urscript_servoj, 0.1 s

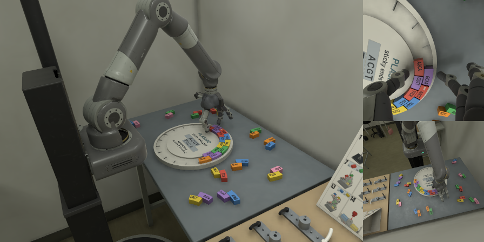R joints -14 36 1 107 -11 41 -14, 576 136 52, 2 1 -100, 95 31 3, 68, tips 0 -47 176, 30 108 169, 0 44 178, -30 108 169. Torso joints 792. Base. Camera -64 -889 720, 37 80 -47, 88 -46 -9
servoj([-0.2438, 0.6242, 0.0148, 1.8707, -0.1965, 0.7212, -0.2383])
rq_move(141)
set_thumb([0.000, -0.047, 0.176])
set_index([0.030, 0.108, 0.169])
set_middle([0.000, 0.044, 0.178])
set_ring([-0.030, 0.108, 0.169])
set_torso([0.792])
set_base([0.000, 0.000, 0.0000])

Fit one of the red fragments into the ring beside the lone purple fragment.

servoj([-0.2352, 0.5882, 0.0107, 1.8852, -0.1988, 0.7463, -0.2433])
rq_move(133)
set_thumb([0.000, -0.050, 0.176])
set_index([0.030, 0.122, 0.159])
set_middle([0.000, 0.047, 0.178])
set_ring([-0.030, 0.122, 0.159])
set_base([0.000, 0.000, 0.0001])
